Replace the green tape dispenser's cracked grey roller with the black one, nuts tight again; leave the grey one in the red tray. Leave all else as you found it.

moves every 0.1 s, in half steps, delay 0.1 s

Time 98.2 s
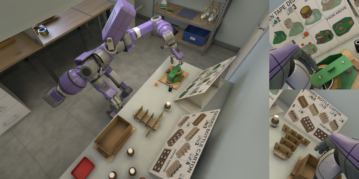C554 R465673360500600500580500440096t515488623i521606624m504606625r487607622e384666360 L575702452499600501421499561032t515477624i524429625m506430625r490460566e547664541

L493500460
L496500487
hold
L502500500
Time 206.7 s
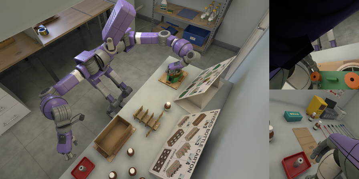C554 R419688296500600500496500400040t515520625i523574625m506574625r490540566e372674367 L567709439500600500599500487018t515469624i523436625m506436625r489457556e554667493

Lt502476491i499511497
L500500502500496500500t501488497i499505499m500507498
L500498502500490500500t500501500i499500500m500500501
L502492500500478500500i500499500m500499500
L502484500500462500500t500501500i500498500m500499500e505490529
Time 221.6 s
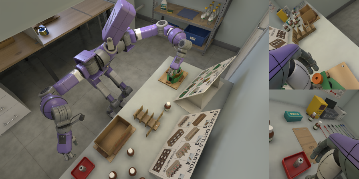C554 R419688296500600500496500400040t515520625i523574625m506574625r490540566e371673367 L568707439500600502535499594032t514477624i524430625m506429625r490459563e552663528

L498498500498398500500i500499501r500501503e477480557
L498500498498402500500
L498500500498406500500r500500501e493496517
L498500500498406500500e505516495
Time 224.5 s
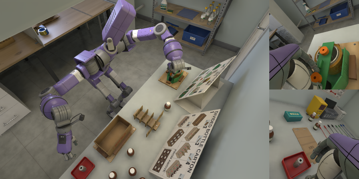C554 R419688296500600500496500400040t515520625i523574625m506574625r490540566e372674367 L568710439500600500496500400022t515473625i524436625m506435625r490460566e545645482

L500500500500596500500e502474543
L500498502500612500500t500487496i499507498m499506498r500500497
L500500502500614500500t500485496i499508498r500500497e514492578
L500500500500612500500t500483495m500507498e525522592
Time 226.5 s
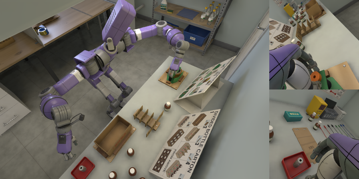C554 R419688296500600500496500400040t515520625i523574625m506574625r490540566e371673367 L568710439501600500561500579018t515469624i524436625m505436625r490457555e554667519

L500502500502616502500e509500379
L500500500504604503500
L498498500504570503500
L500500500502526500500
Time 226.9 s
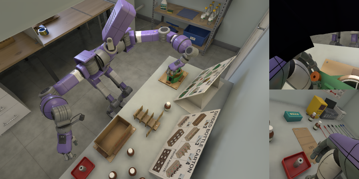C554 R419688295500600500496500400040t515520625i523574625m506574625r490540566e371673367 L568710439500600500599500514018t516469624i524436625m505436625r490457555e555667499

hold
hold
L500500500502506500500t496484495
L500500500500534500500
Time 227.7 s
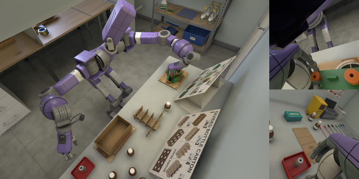C554 R419688295500600500496500400040t515520625i523574625m506574625r490540566e371673367 L567710439500600500597500475018t517469624i524435625m505436624r490457555e553664490

Lt494485495i498511497m501507497
hold
Lt494486495i498510497
L502500502500498498500t497494498i500505499m500503499
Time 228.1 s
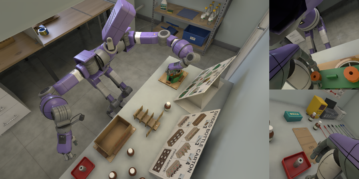C554 R419688296500600500496500400040t515520625i523574625m506574625r490540566e371673368 L567710439500600500597501474018t517469624i524435625m505436624r490457555e553665489

L502500502500492498500t500501500i501500500m499500500
L502494500500458500500i500499500m500499500
L502484500500414500500t500502500i500498500m500498500e510494573
L500480502498386500500t500502500i500498500m500498500e512488606
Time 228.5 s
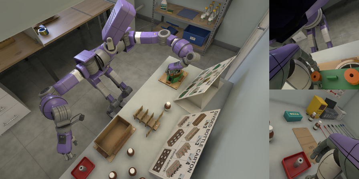C554 R419689295500600500496500400040t515520625i523574625m506574625r490540566e371673367 L568709439500600501600500494022t517471624i524434625m505434625r490457555e554664497

L498482502498378500500t500504500i500496500m500497500e503492625
L498490500498378502500i500497500e493494623
L498496500498376502500t499503500m501498500r500502504e483492621
L498500500498382502500t499503500m501499500r500503506
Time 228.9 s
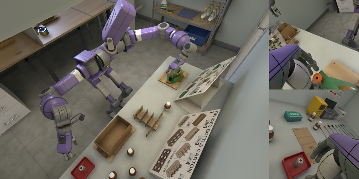C554 R419688296500600500496500400040t515520625i523574625m506574625r490540566e372674367 L568707439501600502570498572029t517474624i524430625m505431625r490457556e553662521

L498500500496388501500t498502500m501499500r500503507e476488585
L498506500496394501500r500501506
L496510499496404501500r500500504
L496514497498410502500
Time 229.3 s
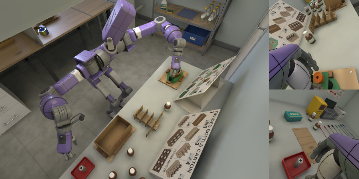C554 R419688296500600500496500400040t515520625i523574625m506574625r490540566e371673367 L568708439500600501499499600031t515477624i524430625m506430625r490460564e549659535

L499510496496434499500r500500501e496502509
L498504498496468499500r500500501e499508506
L500502500498492500500
L500498500
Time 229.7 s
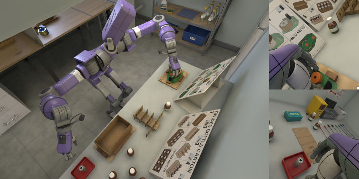C554 R419688296500600500496500400040t515520625i523574625m506574625r490540566e372674367 L567710439500600500462500592032t515477624i524430625m506430625r490460566e548660536

Lt500501500i499501500
L498500500500502500500t500496500i499505500m500504500
L500500500502506500500
L500500498502508500500i500505500m500504500
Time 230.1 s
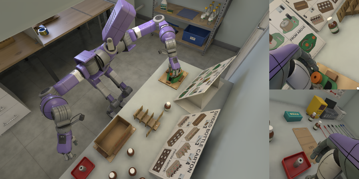C554 R419688296500600500496500400040t515520625i523574625m506574625r490540566e372674367 L567710439500600500464500593026t515474624i523433626m506433625r490460566e548660536

Lt500497500i500504500m500505500
L500500500500510500500t500500501
L500500502500524500500t500495499i500503499m500502499r500500499
L500502502500544500500t501489497i499505498m500503498r500500497
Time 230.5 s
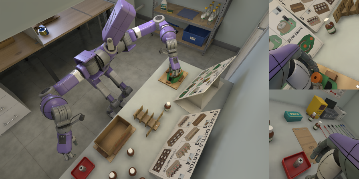C554 R419688296500600500496500400040t515520625i523574625m506574625r490540566e372674367 L567710439500600501473500596022t515474625i524436626m506436625r490460566e548660536

L500502500500560500500t501486496i499506498m500504498
L500500500500568500500i499507498r500500497
L500500500500572500500t498487497i499510498m500505499r500500497
L500500500500554502500t497486496i499511497m500506498
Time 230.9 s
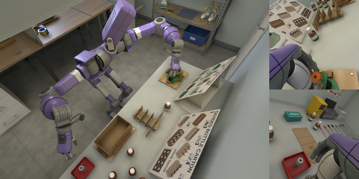C554 R419688296500600500496500400040t515520625i523574625m506574625r490540566e372674367 L567710439500600500519499598018t519470624i523436626m506438624r490460562e550664532

L500500498500526502500t495485496r500500497
L500500500500508500500t494483494i499512496
Lr500499497
Lt493483494
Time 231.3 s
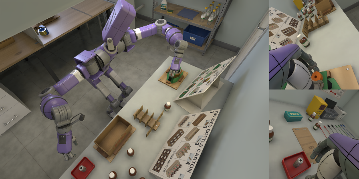C554 R419688296500600500496500400040t515520625i523574625m506574625r490540566e372674367 L567710439500600500530500595018t520470624i524436626m506439624r490460558e551665530

L500500500500524500500t492483494r500499498e506498481
L500500500500562500500
L500500500500566500500
L498500500500536500500t491484494r500499499
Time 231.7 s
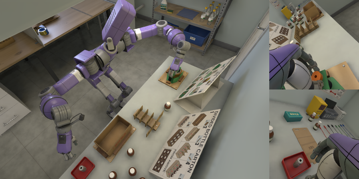C554 R419688295500600500496500400040t515520625i523574625m506574625r490540566e371673367 L568710439500600500557500582018t520470624i524435626m505439624r490459557e553666523

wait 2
L498502502t499489497i499509497m501502499r500499500
Lt500497499i500503499m500501499r500500501
Lt500501500i500499500m500499500r500501500
L497502504t500501500i500499500m500498500r500501500
Lt500502500i500498500m500497500
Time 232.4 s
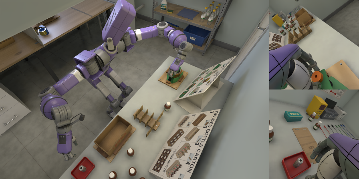C554 R419688296500600500496500400040t515520625i523574625m506574625r490540566e371673367 L568710439500600500561500579019t515471623i525434626m505439624r490458556e553666521

L499498504t500502500i500498500
L500482502t500502500m500499500e500486502
L500462502500492500500t501503500e495478507
L496438511500456498500e486472542
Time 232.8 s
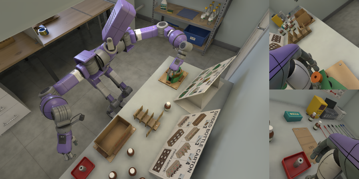C554 R419688296500600500496500400040t515520625i523574625m506574625r490540566e371673367 L567708439500600500561500579024t514473623i525432626m505436624r490458556e553664522

L494430523500416500500t500500501m500497501r500501504e473468578
L490428533500398500500t500500501i499500500r500501505e462466593
L484434540500394500500m501497501r500502506e462476582
L482438541500394500500r500501506e472498562
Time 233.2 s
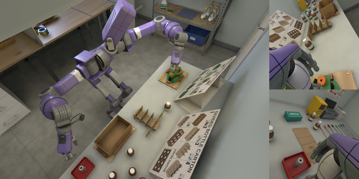C554 R419688296500600500496500400040t515520625i523574625m506574625r490540566e372674367 L566694444500600501508499600026t514474624i524432626m505433625r490459560e546658538

L484438542498394502500e485512536
L488442542498398502500m500499500e496508509
L488442541500400500500r500499501e507500487
L490458529500428500500e510496480
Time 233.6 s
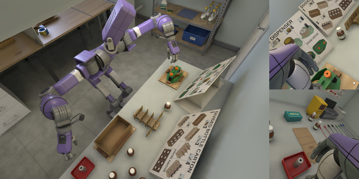C554 R419688296500600500496500400040t515520625i523574625m506574625r490540566e371674367 L562681453500600500437500578027t514474624i524432626m506432625r490460565e545659543

L494482511502466500500r500500501
L500496502
hold
hold
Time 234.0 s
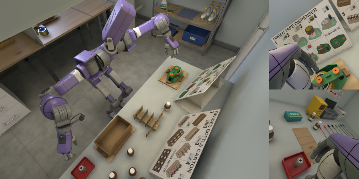C554 R419688296500600500496500400040t515520625i523574625m506574625r490540566e372674367 L562677456500600500421500561027t514474624i524432626m506432625r490460566e546658540

hold
hold
L498502500
hold
hold
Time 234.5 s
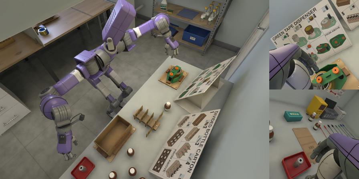C554 R419688296500600500496500400040t515520625i523574625m506574625r490540566e371674367 L561677456500600500421500561027t514474624i524432626m506432625r490460566e546658540

hold
hold
hold
hold
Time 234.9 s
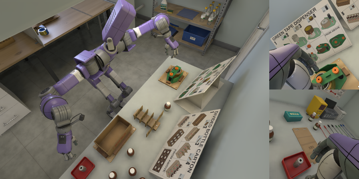C554 R419688296500600500496500400040t515520625i523574625m506574625r490540566e371674367 L561677456500600500421500561027t514474624i524432626m506432625r490460566e546658540

hold
hold
hold
hold
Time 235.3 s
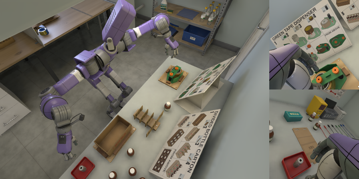C554 R419688296500600500496500400040t515520625i523574625m506574625r490540566e371674367 L561677456500600500421500561027t514474624i524432626m506432625r490460566e546658540

done
